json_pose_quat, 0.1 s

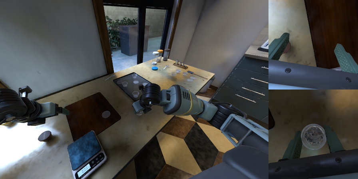R 540 -156 57, 39 10 -92, 23 -97 -1, 46. L 572 261 134, 49 1 -87, 1 -100 -1, 96. Base. Head -17 39. Camera 219 -26 496, 74 -23 -63, -30 -96 0
{"right": {"position": [0.540, -0.156, 0.057], "rotation": [0.026, -0.973, -0.112, -0.201], "gripper": 0.046}, "left": {"position": [0.572, 0.261, 0.134], "rotation": [0.005, -0.968, -0.005, -0.252], "gripper": 0.096}, "base": [0.000, 0.000, 0.000], "head": [-0.301, 0.681]}

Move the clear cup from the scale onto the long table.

{"right": {"position": [0.547, -0.163, 0.036], "rotation": [0.024, -0.974, -0.099, -0.201], "gripper": 0.042}, "left": {"position": [0.572, 0.261, 0.133]}}
